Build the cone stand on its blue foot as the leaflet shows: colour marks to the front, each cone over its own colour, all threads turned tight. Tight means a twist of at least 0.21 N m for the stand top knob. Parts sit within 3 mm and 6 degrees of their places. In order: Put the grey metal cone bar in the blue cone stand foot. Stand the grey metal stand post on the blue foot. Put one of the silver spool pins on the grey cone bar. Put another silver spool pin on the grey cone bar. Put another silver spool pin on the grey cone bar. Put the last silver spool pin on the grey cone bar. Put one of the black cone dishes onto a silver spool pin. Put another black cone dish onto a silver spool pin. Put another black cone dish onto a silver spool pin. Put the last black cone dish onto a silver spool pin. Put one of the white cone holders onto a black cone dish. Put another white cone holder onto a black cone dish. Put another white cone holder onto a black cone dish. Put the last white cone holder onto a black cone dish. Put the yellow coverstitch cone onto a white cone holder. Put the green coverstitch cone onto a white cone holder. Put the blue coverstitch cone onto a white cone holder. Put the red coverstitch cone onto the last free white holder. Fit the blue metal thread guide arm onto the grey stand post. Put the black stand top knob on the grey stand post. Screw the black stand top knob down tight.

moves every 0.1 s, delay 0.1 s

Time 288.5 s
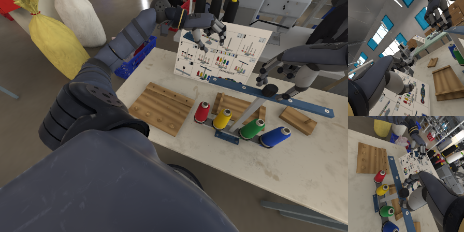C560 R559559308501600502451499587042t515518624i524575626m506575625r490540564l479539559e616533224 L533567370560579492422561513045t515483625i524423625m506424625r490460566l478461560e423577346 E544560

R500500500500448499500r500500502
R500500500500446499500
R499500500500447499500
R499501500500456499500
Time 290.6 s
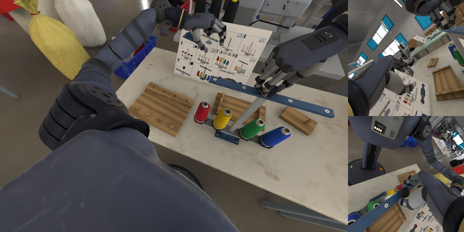C560 R559559307500600502401501487028t515524624i524566626m506567625r490540566l479539559e606543246 L533567370560579492422561513045t515483625i524423625m506424625r490460566l478461560e423577345 E544560

R500500500500503500500t500499500i499499499m500498500
R500500500500512500500t501506499i499496499m500498499
R500500500500522501500t501512497i499494498m500497498r500500497l500500498e512500481
R501500499500534501500t502516496i499492498m500495497
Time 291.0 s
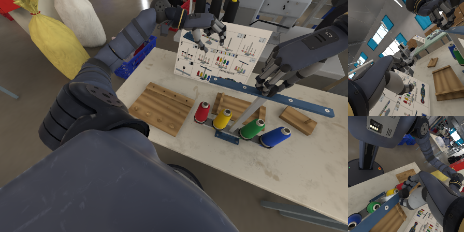C560 R559559307501600502400501496026t514523624i524564625m506565626r490540566l479539559e607543245 L533567370560579492422561513045t515483625i524423625m506424625r490460566l478461560e423577345 E544560

R501500499500543501500m500494498r500500497l501500497
R500500500500546501500i498492498m500493498r500500497
R500500500501547501500r500500497l501501498e513485468
R500500500501548501500r500500497l500500498
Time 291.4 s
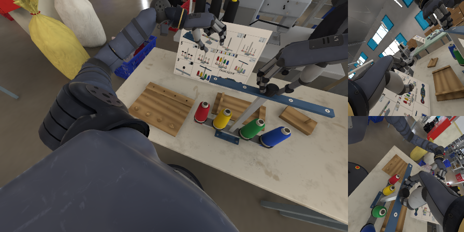C560 R559559308500600501415500552024t514526624i524564626m506565625r490540562l479539556e614541232 L533567370560579492422561513045t515483625i524423625m506424625r490460566l478461560e423577346 E544560

R500500499500547501500
R500500499500547501500r500500497l500500498
R500500500500548501500
R500500500500548501500
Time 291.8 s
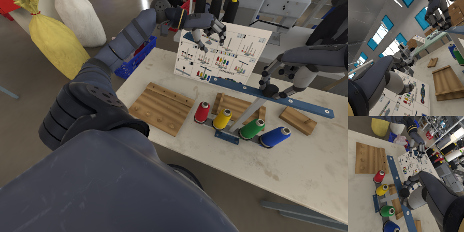C560 R559559307500600501470499596024t514526624i524564626m506565625r490540559l479540554e616532224 L533567370560579492422561513045t515483625i524423625m506424625r490460566l478461560e423577346 E544560

R499500500501547501500r500501499l500501498
R499500500501547501500
R500500500500546501500e477473529
R500500500499539501500t503514497r499501499l500501499
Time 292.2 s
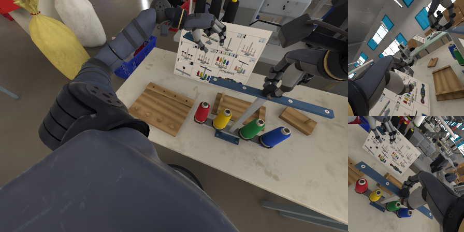C560 R559559307500600503540498591024t514526624i524564626m506565625r491540558l479541552e611521231 L533567370560579492422561513045t515483625i524423625m506424625r490460566l478461560e423577346 E544560

R499500500499529500500
R500500500500516500500
Rr500502499
hold
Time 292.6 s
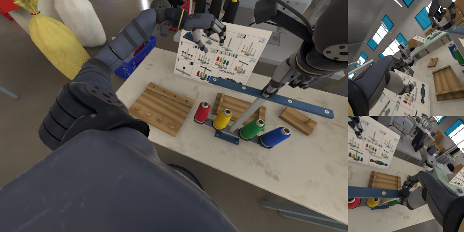C560 R559559307500600502576498565024t515526624i524564626m506565625r490541557l478542551e604515239 L533567370560579492422561513045t515483625i524423625m506424625r490460566l478461560e423577345 E544560

hold
Rt501510498i499493498m500495498
R499500500499498500500t500503499i500498499m500498499
R500500499500496500500t500499500i500501500m500501500r500499500
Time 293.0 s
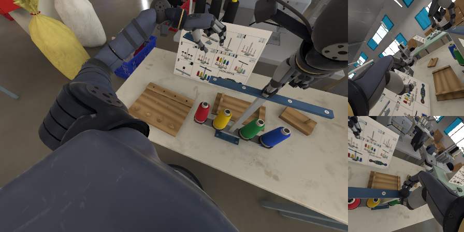C560 R559559308500600502576498565024t515525624i524564626m506565625r490543556l478542551e604515240 L533567370560579492422561513045t515483625i524423625m506424625r490460566l478461560e423577345 E544560

R500500499500494500500t500498500i500502500m500502500
R500500500500485500500t500497500i500504500m500504500
R500500500500474499500t500496500i500504500m500505500
R501500499500460499500t500493500i500510500m500509500r500499504l500499504
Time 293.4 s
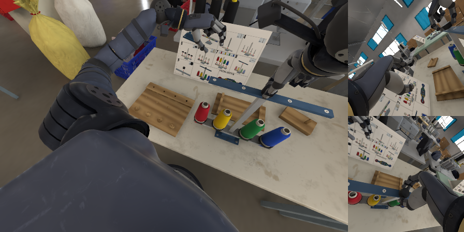C560 R559559308500600502563499578030t515523624i524567626m506568625r490542556l478542551e606516237 L533567370560579492422561513045t515483625i524423625m506424625r490460566l478461560e424577345 E544560

R500500499500451500500t500496500i500508500m500507500l500499503e523525468
R501500499500449500500r500499507l501498506
R501499500500449499500l500500503
R500499501501450500500r500500504l500500503
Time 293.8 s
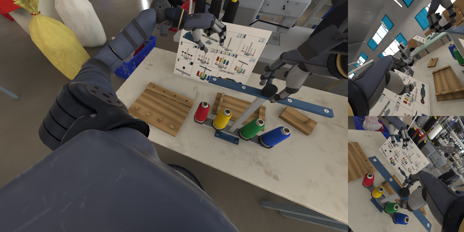C560 R559559307501600501496499600043t515518624i524576626m506575625r490541562l479540556e614526226 L533567371560579492422561513045t515483625i524423625m506424625r490460566l478461560e423577346 E544560

R500500501500451500500i500499500r500500502l500500502
R501500500500450499500r500500502
R500500500500448499500
R500500500500447500500l500500501
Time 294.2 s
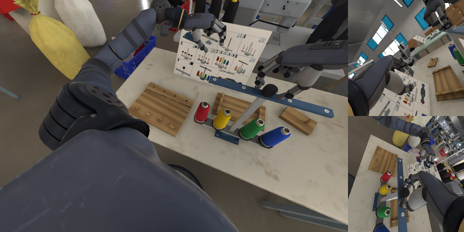C560 R559559307501600502428499570042t515518624i524575626m506576625r490541565l478540558e616537227 L533567370560579492422561513045t515483625i524423625m506424625r490460566l478461560e423577346 E544560

R500500501500446499500r500500501
R499500501500451499500
R499500500500461499500l501499501
R500501499500474499500
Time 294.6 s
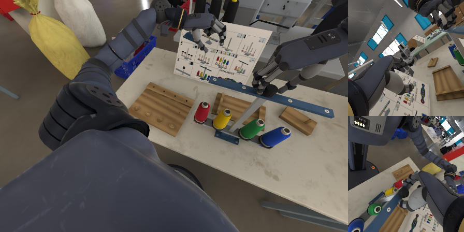C560 R559559307500600502400500495042t515518624i524575626m506576625r490540566l478540559e608543244 L533567370560579492422561513045t515483625i524423625m506424625r490460566l478461560e423577345 E544560

hold
hold
R501499500500500499500
R500499500
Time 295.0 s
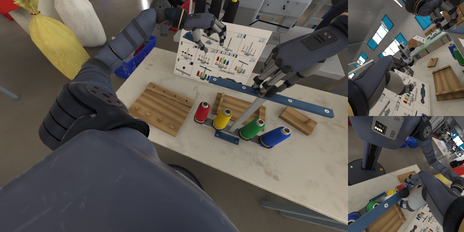C560 R559559307500600502401500485042t515518624i524575626m506576625r490540566l479539560e606543247 L533567370560579492422561513045t515483625i524423625m506424625r490460566l478461560e423577346 E544560

hold
hold
Rt500504501i500494500m500496500
R501500500500501500500m500495500
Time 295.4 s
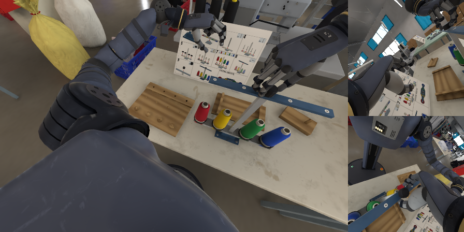C560 R559559308500600502401501485042t515518624i524575626m506576625r490540566l479539560e606543247 L533567370560579492422561513045t515483625i524423625m506424625r490460566l478461560e423577345 E544560

R500500500t500504500i500494500m500495500
R500500500500501500500t500505500i499493500m500495500
R500500500500502500500t500506500i500493500m500495500
Ri500493500m500495500
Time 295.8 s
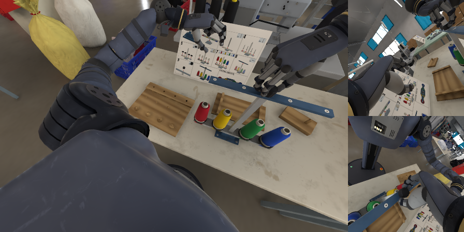C560 R559559308500600502401501487029t515523625i524567626m506569625r490540566l479539560e606543247 L533567370560579492422561513045t515483625i524423625m506424625r490460566l478461560e423577345 E544560

R500500499500501500500t500500499i500499499m500495500
R500500499500503500500t500500499i499500499m500495500
R500501500500512501500m500497500
R500500500500522501500t501509499i499494499m500499499r500500499l500500499
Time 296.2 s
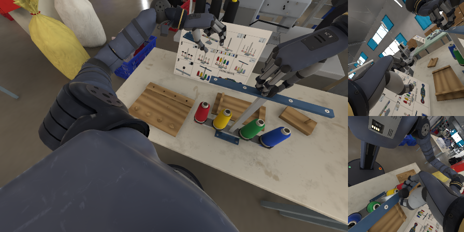C560 R559559308500600502400500496027t515523624i524565625m506564626r490540566l479539560e608544245 L533567370560579492422561513045t515483625i524423625m506424625r490460566l478461560e423577345 E544560

R501500499500534501500t501514498i499491499m500497498r500500497l500500497e516497474
R501500499500543501500t502515497i499491498m500496497l501500497
R500500499500546501500t503515497i499490498m500494498r500500497
R500500499501547501500t504516496i498489496m499493497r500500497l501501497
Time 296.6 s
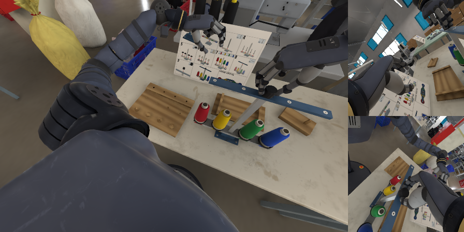C560 R559560308500600501411500545024t513526624i524565626m507565625r490540564l479539557e613543236 L533568370560579492422561514045t515483625i524423625m506424625r490460566l478461560e423578345 E544560

R500500500501548501500i498489497e509482473
R500500500500547501500r500500497
R499500499500547501500t505516496m500494498r500500497l500500498
R499500500500547501500
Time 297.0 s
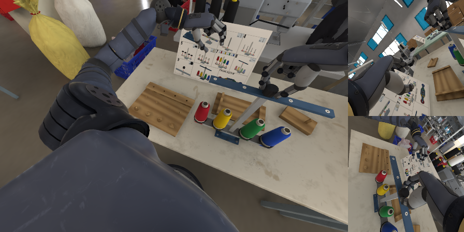C560 R559559308500600501462499593023t513526624i524564626m506564625r491540560l479540554e616535225 L533567370560579492422561513045t515483625i524423625m506424625r490460566l478461560e423577346 E544560

R500500500500547501500r500501497l500500498
R499500500500548501500
R499500500500548500500e481471526
R499500500500546500500r499501499l500501499
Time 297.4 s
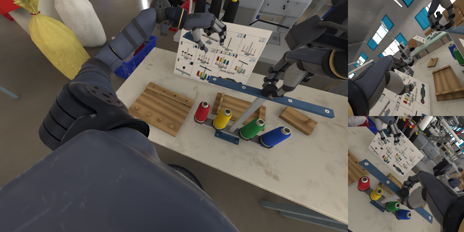C560 R559559307499600502533499595023t514526624i524564626m506564625r491541557l479540552e613524228 L533567370560579492422561513045t515483625i524423625m506424625r490460566l478461560e423577346 E544560

R499500500500539500500
R500500500500529500500
R500500500499516500500t505515496r500501499l500501499
hold
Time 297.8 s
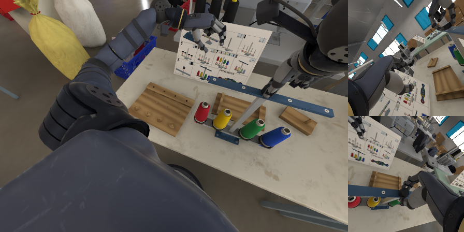C560 R559559307500600503575498566023t514526624i524564626m506564625r490542557l479541551e605516239 L533567370560579492422561513045t515483625i524423625m506424625r490460566l478461560e423577345 E544560

hold
R500500500500499500500t504510498i499492498m500497499
R500500500500498500500t501503499i499497499m500499499
R499500500500497500500t499499500i500501500m500501500
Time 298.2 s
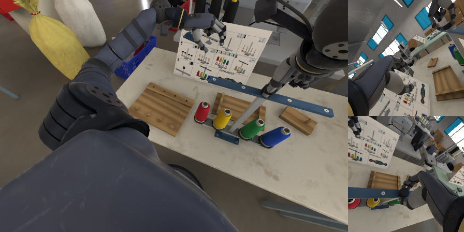C560 R559559308500600502576499566024t515525624i524565626m506564625r490542556l478542551e604516240 L533567370560579492422561513045t515483625i524423625m506424625r490460566l478461560e423577346 E544560

R499500500500494500500t499498500i500502500m500502500e503499495
R500500500500484499500t500497500i500503500m500504500
R500500499500473499500t500496500i500504500m500505500
R501500499500461500500t501493500i499510499m500509500r500499504l500499501
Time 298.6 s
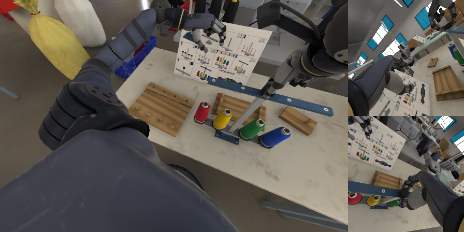C560 R559559308501600502562498578030t514522624i524567626m506567625r490542556l478542551e606517237 L533567370560579492422561513045t515483625i524423625m506424625r490460566l478461560e424577345 E544560

R501500499500451500500t501496500l501498505
R501500499500449499500t501498500i500505499r500500505l500498504e519527472
R500500500500450499500i500501500r500499505l501498504
R500500501500450500500r500500504l500499505
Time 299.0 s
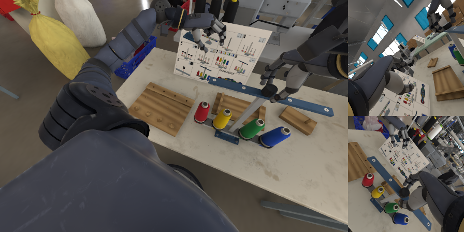C560 R559559307501600501496499600043t515518624i524576625m506575625r490542561l478540555e614527226 L533567370560579492422561513045t515483625i524423625m506424625r490460566l478461560e423577346 E544560

R500500501500450500500r500500502
R501500500500449500500r500500502
R500500500500447500500
R500500500500446499500
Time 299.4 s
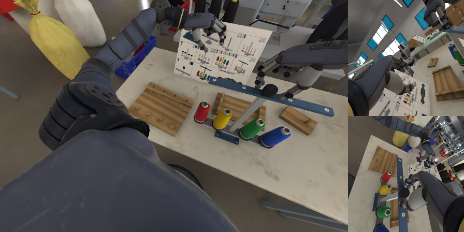C560 R559559307500600502428499569042t515518624i524576626m506575625r490541564l478539559e616538227 L533567370560579492422561513045t515483625i524423625m506424625r490460566l478461560e423577346 E544560

R500500500500445499500r500499501
R499500500500452499500
R499500500500462499500
R500500500500476499500
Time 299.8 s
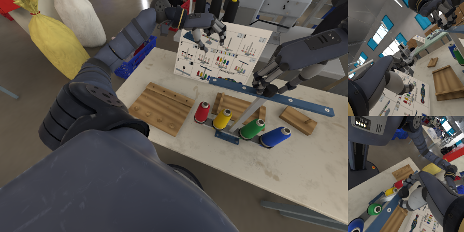C560 R559559307500600502400500501042t515518624i524576626m506575625r490540566l478539559e609543242 L533567370560579492422561513045t515483625i524423625m506424625r490460566l478461560e423577345 E544560

R500500500500490499500
hold
R501500499
Rt500501500i500499500
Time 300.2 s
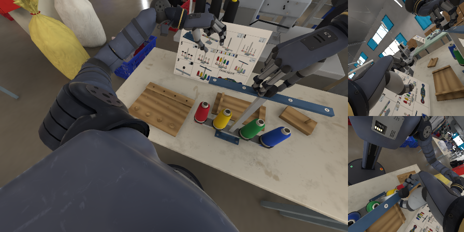C560 R559559308500600503401501486042t515518624i524576626m506575625r490540566l478539559e606543247 L533567370560579492422561513045t515483625i524423625m506424625r490460566l478461560e423577346 E544560

Rt500505500i500495500m500496500
hold
R500500500500501500500t500505500i500494500m500496500
Rt500504500i500494500m500496500
R500500500500502500500t500504500i500494500m500496500
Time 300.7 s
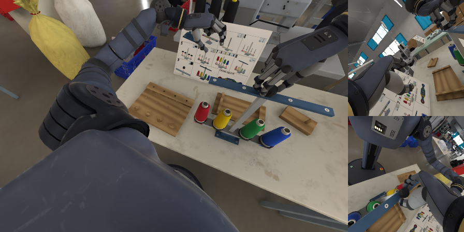C560 R559559308500600502401501486033t515522624i524570626m506571625r490540566l478539559e606543247 L533567370560579492422561513045t515483625i524423625m506424625r490460566l478461560e423577346 E544560

Rt500504500i500494500m500496500
Rt500504500i500499500m500496500
R500500500500501500500t500499500m500496501
R500500500500509500500m500495500
